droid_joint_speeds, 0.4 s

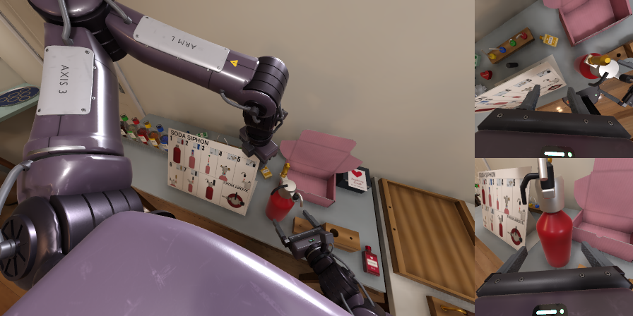R joints 50 60 -119 126 36 -19 -136, 367 -41 149, 63 65 -41, 71 -70 -2, 110. L joints 128 36 -118 123 -72 14 -31, 426 143 312, 15 5 -99, -39 -91 -11, 55. Torso joints 842. Base. Camera 119 36 726, 54 31 -79, 49 -87 0

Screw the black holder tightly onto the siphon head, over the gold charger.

[-0.15, -0.11, -0.03, -0.10, 0.25, -0.03, -0.14, 0.00, 0.16, -0.08, -0.18, -0.62, -0.05, 0.64, 0.87, 0.50, -0.001, 0.000, 0.000, 0.000]
